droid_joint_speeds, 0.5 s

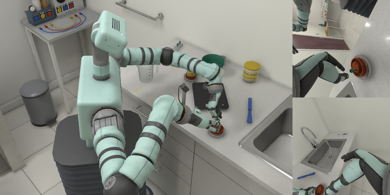R joints 12 101 28 143 -122 81 -62, 395 -243 296, 49 68 -54, 65 -70 -30, 81, tips 13 -10 103, 18 89 104, 3 90 105. L joints 73 34 -56 82 125 -70 -73, 526 -35 81, 41 -37 -83, 64 76 -2, 2, tips 13 -29 104, 13 -51 105, 5 -37 58. Torso joints 264. Base. Camera 127 -990 1031, 6 77 -64, 99 -11 -4

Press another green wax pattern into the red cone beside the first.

[0.00, 0.00, 0.00, 0.00, 0.00, 0.00, 0.00, 0.00, 0.000, 0.000, 0.000, 0.000, 0.000, 0.000, 0.000, 0.000, 0.000, -0.03, 0.57, 0.12, 0.53, -0.07, 0.11, 0.47, 0.94, 0.000, 0.002, 0.000, 0.000, 0.000, 0.000, 0.000, 0.001, 0.007, 0.000, 0.000, 0.000, 0.000]
